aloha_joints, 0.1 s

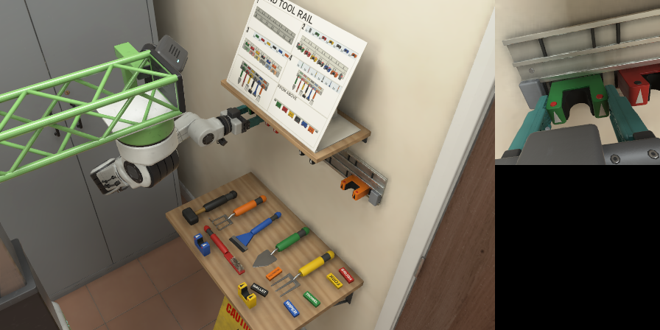R joints -108 48 92 111 -47 -16 -3, 829 258 399, 100 5 -5, 5 -100 0, 69. Torso joints 595. Base. Camera 54 -841 1375, 41 61 -68, 83 -56 0
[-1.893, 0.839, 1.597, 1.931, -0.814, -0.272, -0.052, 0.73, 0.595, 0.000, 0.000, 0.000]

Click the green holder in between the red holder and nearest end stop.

[-1.862, 0.900, 1.581, 1.933, -0.858, -0.331, -0.069, 0.63, 0.595, 0.000, 0.000, 0.000]
